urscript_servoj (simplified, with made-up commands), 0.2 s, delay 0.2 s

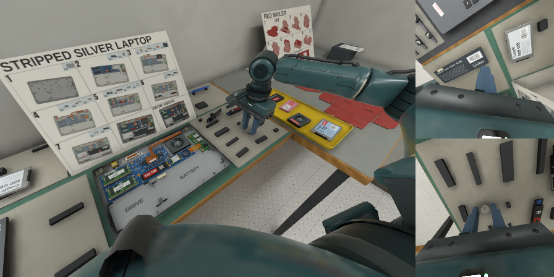R joints 85 61 -87 105 87 -90 -64, 447 -301 25, 0 -1 -100, 95 30 0, 27. L joints 112 80 -100 116 -81 99 -76, 368 369 110, -1 0 -100, 92 -38 -1, 0. Torso joints 254. Base. Head -20 46. Camera 105 -27 402, 66 -24 -72, -34 -94 0
right: servoj([1.4872, 1.0706, -1.5114, 1.8303, 1.5262, -1.5732, -1.1184])
right: rq_move(192)
left: servoj([1.9485, 1.3930, -1.7466, 2.0294, -1.4177, 1.7214, -1.3200])
left: rq_move(255)
set_torso([0.254])
set_base([0.000, 0.000, 0.0000])
set_head([-0.3464, 0.8003])

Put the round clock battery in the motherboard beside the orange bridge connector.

right: rq_move(237)
left: rq_move(254)
set_base([0.000, 0.000, 0.0001])
